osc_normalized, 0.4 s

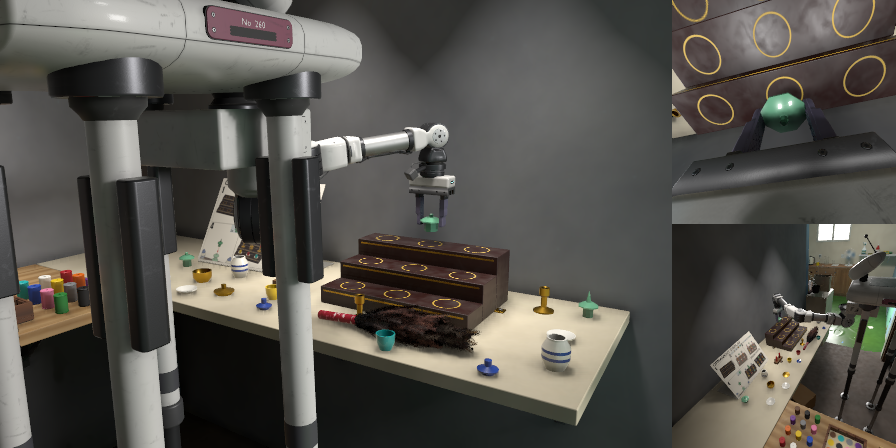R 860 -20 197, 0 1 -100, 1 100 1, 53. Base. Camera -481 -642 485, 81 56 -20, 57 -82 -2

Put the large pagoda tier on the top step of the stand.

[-0.004, 0.002, -0.045, -0.002, 0.002, 0.005, 0.22, 0.000, 0.000, 0.000]
